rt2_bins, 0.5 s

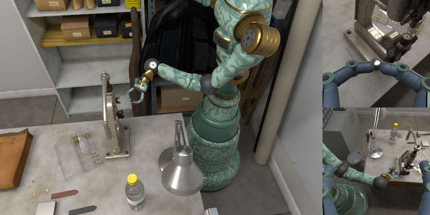R 358 -90 562, 0 87 -50, 100 2 5, 83, tips 0 -50 96, 0 49 97. L 479 110 127, 62 62 -49, 71 -71 0, 4, tips 0 8 85, 0 -7 85. Camera 489 750 832, -13 -64 -76, -98 20 1

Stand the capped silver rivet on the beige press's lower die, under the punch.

0 128 128 128 128 128 128 0 128 128 128 128 128 128 165 119 122 127 128 128 255 128 128 128 128 128 128
